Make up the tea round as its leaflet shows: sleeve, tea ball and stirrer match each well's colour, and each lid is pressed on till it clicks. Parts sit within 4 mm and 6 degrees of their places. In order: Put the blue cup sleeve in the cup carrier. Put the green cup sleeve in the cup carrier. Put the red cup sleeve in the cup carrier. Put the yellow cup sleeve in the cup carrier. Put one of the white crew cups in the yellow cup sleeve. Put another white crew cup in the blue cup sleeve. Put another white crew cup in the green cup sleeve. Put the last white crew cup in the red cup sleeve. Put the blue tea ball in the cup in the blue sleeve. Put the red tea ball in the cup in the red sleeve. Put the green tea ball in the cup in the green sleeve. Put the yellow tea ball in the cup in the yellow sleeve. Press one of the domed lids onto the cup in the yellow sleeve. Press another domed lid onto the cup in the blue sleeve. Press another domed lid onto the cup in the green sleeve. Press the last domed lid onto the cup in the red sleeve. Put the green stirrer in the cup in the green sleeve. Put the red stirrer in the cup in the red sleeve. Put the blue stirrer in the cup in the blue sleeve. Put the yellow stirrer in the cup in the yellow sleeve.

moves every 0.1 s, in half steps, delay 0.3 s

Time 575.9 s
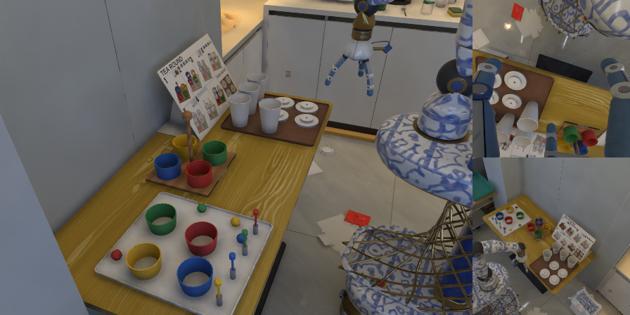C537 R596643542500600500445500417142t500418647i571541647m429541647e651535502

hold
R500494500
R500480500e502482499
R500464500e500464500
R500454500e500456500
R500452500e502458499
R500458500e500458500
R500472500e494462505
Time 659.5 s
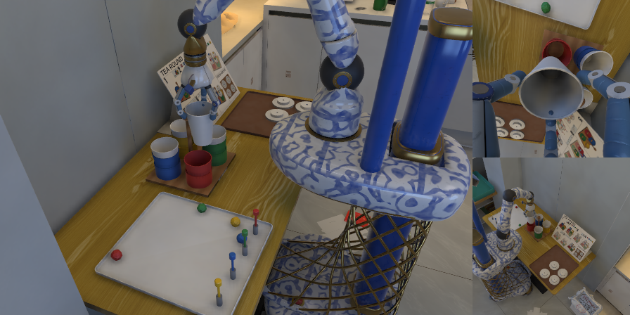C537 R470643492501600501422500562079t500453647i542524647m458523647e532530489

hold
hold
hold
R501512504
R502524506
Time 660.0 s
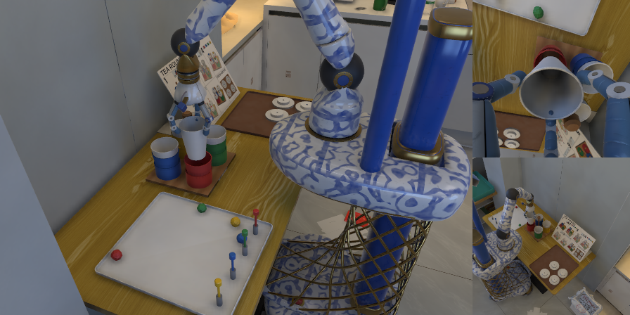C537 R468651490501600500422500562079t500453647i541524647m458523647e527533489

R503534503
R501542502
R500550500
R500556500
R500556500
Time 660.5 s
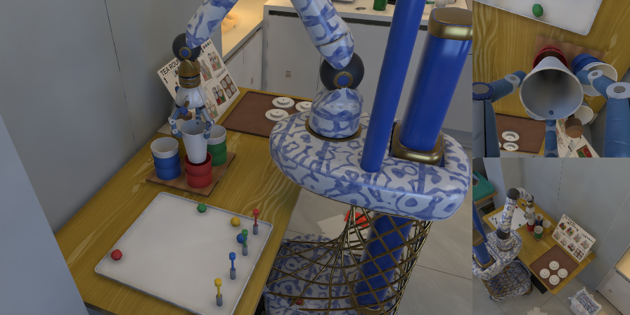C537 R468657491500600500422500562079t500453647i541524647m458523647e523535490

R500554500
R500548500
R500540500
R500530500
R500522500
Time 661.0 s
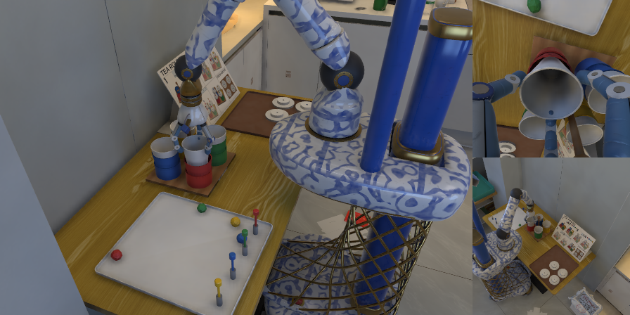C537 R468672491501600500422500562079t500453647i541523647m458523647e513542491

R501512502
hold
R500500500
hold
R500500500
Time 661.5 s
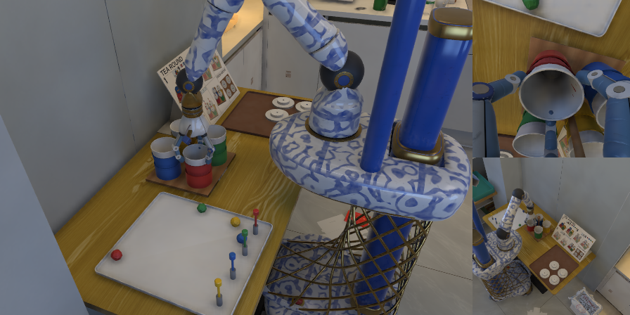C537 R468678491500600500422500562078t500453647i541523647m459523647e510545491

hold
Rt500501500i499500500m501499500
Rt500501500i499500500m500499500
Rt500499500i501500500m499501500
Rt500498500i502501500m498501500
Rt500497500i502501500m498501500
Rt500497500i503502500m497502500
Rt500492500i507504500m493505500
Ri506504500m494504500
Rm496503500
hold
R500490500
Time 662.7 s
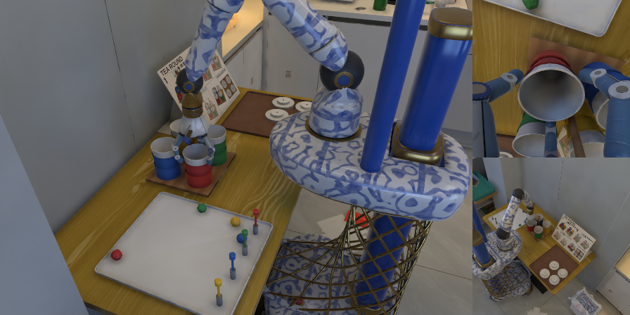C537 R468678491500600500422500562094t500445647i548527647m452527647e510545491

R500472500
R502456499
R502452499
R500462500
R500482500500500500500
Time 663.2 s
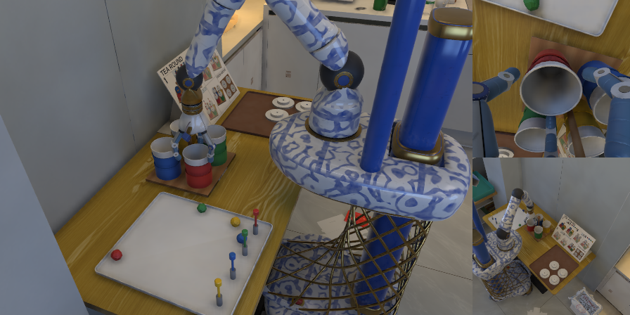C537 R468672491500600500422500562098t500443647i549528647m451528647e514542491

hold
R500500500
hold
R503496495t500506500i495498500m505498500
R511488481t500512500i490495500m509495500
R519486467t500512500i490494500m510494500
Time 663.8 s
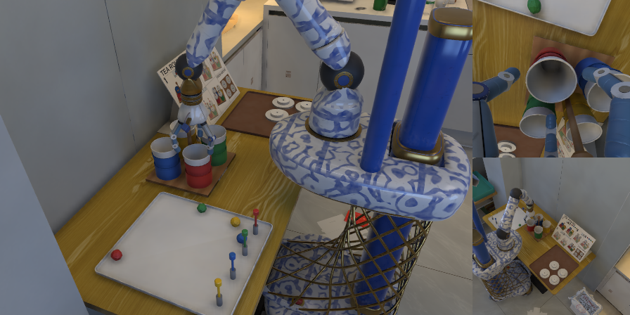C537 R468668491500600500422500562098t500443647i549528647m451528647e517539490

R528492455t500510500i490494500m510494500
R532500441t500511500i490494500m510494500
R536504430t500512500i490494500m511494500
R543508422t500512500i489494500m511494500
R546510414
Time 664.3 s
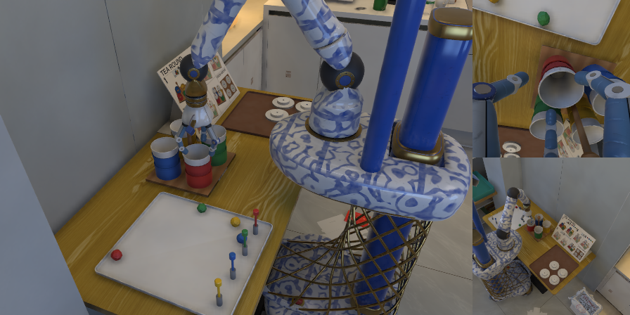C537 R474666481500600501422499562067t500459647i536521647m463521647e521536485

R548514410t500503499i496497499m504498499
R548516410t500502500i498499500m502499500
R548520413t500501500i499499500m502499500
R548522413497500500500t500503499i497498499m504498499
R545528412t500502500i498499500m502499500
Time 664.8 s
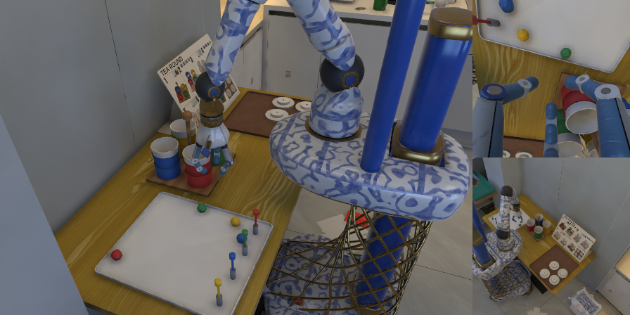C537 R486669459500600501422499562044t500471646i526515646m474515646e524535472

R545536415i497499499m503498499
R541542423t500502500i498499500
R534548437t500501500i499500500m501500500
R526552453t500502499i498499499m502499499
R519552467t500499501i500500501m499500501
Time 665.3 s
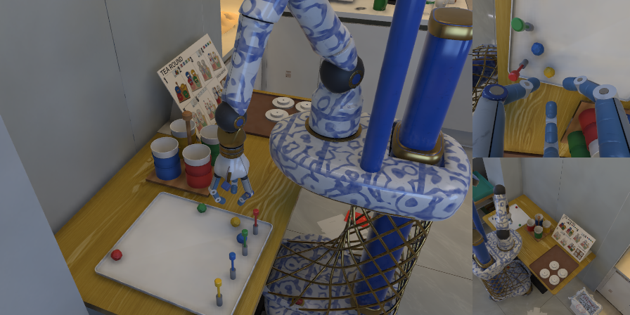C537 R499678436500600501422500562037t500474646i523513646m478513646e524540455

R512546480
R505538491t500499501
R500526497
R500512500
hold
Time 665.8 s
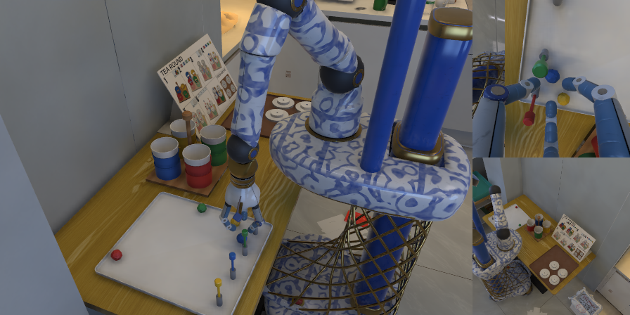C537 R503691428500600501422500562037t500473647i523513647m477513647e520550443

hold
hold
hold
R496510501
R493524503
R494534502
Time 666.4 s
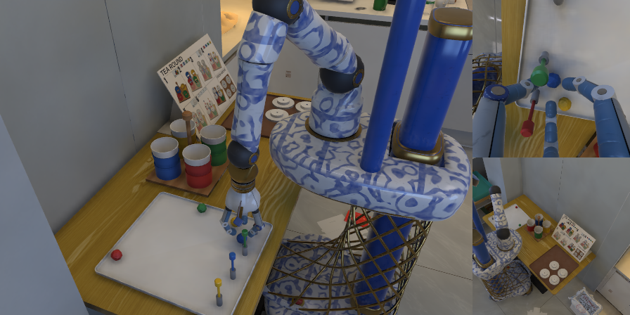C537 R503692428500600500422500562037t500473647i523513647m477513647e519551442

R498536501
R501532502
R500524500
R500512500
R501504502
